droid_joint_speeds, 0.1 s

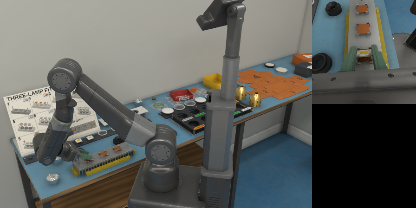R joints -8 57 96 -30 77 -16, 420 -114 68, -57 -57 -58, -71 71 0, 29. Torso joints 469. Base. Camera -124 1055 975, 17 -87 -46, -98 -19 -1

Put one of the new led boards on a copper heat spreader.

[-0.01, 0.06, -0.02, 0.00, -0.03, 0.02, 0.76, 0.000, 0.000, 0.000, 0.00]
